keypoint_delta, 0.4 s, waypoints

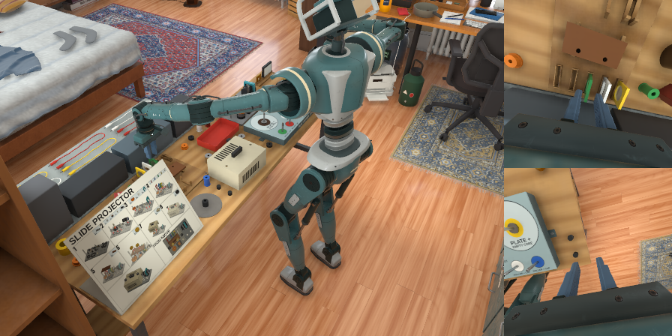R 395 1049 2009, 0 100 0, 52 0 85, 31. L -424 1108 1336, 0 100 0, -52 0 -85, 24. Base. Camera 1201, -1 67 75, 100 1 0

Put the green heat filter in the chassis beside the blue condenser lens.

R500500500 L500536500500500499500500499 B500500500
